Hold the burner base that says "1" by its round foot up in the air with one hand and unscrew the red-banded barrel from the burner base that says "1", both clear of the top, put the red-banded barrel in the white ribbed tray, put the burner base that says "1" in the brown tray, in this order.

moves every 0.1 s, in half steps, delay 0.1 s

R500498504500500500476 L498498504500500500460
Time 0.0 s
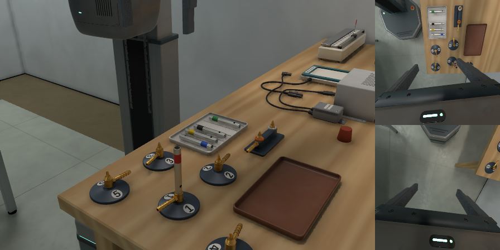C527 R368543419500600500586500449128e338489498 L487536421500600500586500449128e556463471

R505502503498498499500 L501502498500504500460
R514506502494494499500 L503512490500508500460
R533514500487486498500 L508528473500518500460
R555524500481480498500 L513546455500528500460
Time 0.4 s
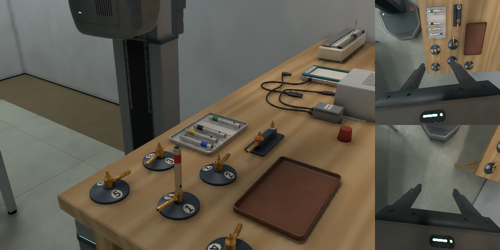C527 R369543419500600499587499450104e338489498 L487537420500600500585500448083e556464470

R573532500476472495500 L518562440500536500482
R583538498472470493500 L519570432498542499500
R588538498470468492500 L519574427498544499500
R589538498470466492500 L520574425497544501500
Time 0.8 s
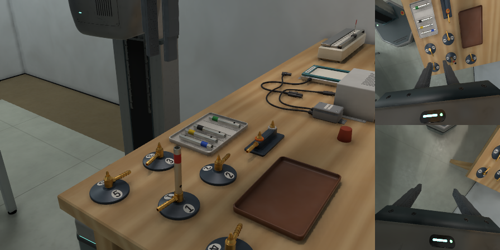C527 R382549417504599484594491466104e333492499 L490549409500600501571501430036e555470464

R589536498470466492500 L520576425497544501500
R591538499469466494500 L522576426497544501500
R593538500471466495500 L521574428498544499500
R593538500471466495500 L518570429498542499500
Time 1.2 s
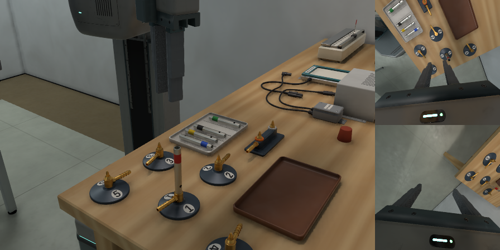C527 R398556416511594468598484488104e331497499 L493562396500600501550501413036e552477457

R591536499470466492500 L515558441497536501500
R591536499470466492500 L512544457497528501500
R592536502470466492500 L505524476497544501500
R594534503469466494500 L503510490497578501500
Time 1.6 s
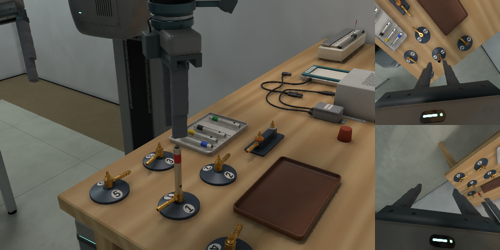C527 R414563415522587456598481511104e331504498 L496572386500600501531501405036e548482450

R591536504469466494500 L500500500497610501500
R592536502469466494500 L499498502497630501500
R592534502470466492500 L499498502498636499500
R594534503470468492500 L499498502500638500500
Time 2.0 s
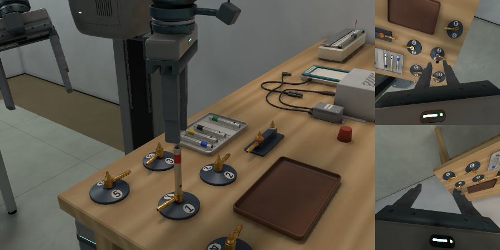C527 R430570415534577447592483534104e333513495 L496573385500600500467500406036e548485450

R591534504470468492500 L499496502500638500500
R593534505469466494500 L500496504500638500500
R592534506469466494500 L498496504499640502500
R592534506469466494500 L500496504499640502500
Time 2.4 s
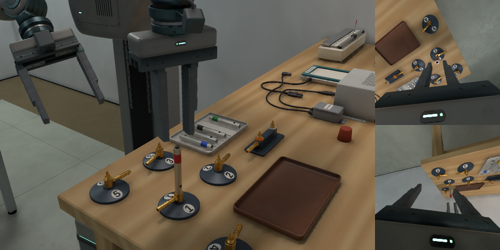C527 R444575415546568443584486552104e338524493 L496573384500600500413500451036e549488449

R590534507470468492500 L499498502500634500500
R586532506472470493500 L499498502500626500500
R573528506476474495500 L498498504500598500500
R553518505482480496500 L500496504500562500500
